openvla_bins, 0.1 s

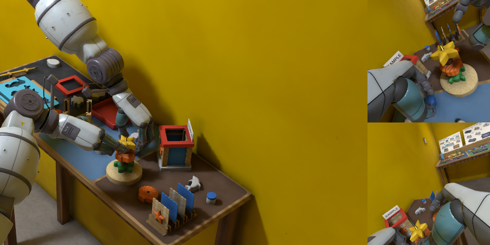R -197 47 1656, 50 20 84, 71 46 -53, 52, tips 22 8 153, 21 107 155, 9 54 93. L -152 64 1840, -10 81 58, -90 -32 30, 18, tips 21 -35 153, 33 -75 155, 9 -72 155. Base. Camera 1166, 10 -81 -58

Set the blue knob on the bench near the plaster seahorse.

128 128 128 128 128 128 111 128 128 128 128 128 128 128 128 128 128 129 128 128 128 128 5 128 128 128 128 128 128 128 128 128 128 128 128
